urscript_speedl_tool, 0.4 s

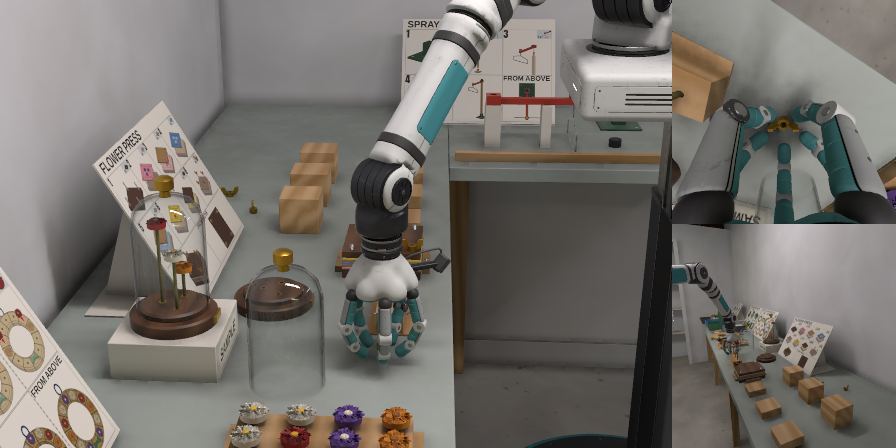R 57 703 1349, 0 100 0, -54 0 -84, 42, tips 0 -29 146, 28 -9 147, 17 24 147, -17 23 146, -28 -9 147. Base. Camera 730, -1 35 94, 100 1 0

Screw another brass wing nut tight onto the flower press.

speedl(in_tool([-0.001, 0.001, 0.025, 0.00, 0.00, -0.01]), a=5)
rq_move(187)
set_thumb([0.000, 0.000, 0.000])
set_index([0.000, 0.000, 0.000])
set_middle([0.000, 0.000, 0.000])
set_ring([0.000, 0.000, 0.000])
set_little([0.000, 0.000, 0.000])
set_base([0.000, 0.000, 0.000])
